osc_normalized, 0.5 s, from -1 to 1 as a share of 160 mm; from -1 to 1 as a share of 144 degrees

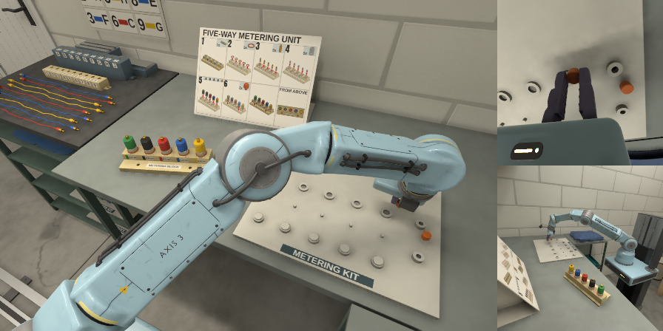R 625 -452 57, 31 -5 -95, -15 -99 0, 16. Base. Camera 118 -313 599, 63 33 -70, 42 -91 -5

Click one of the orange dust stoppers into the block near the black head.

[-0.120, 0.792, 0.017, -0.001, 0.002, 0.024, 0.76, 0.000, 0.000, 0.000]
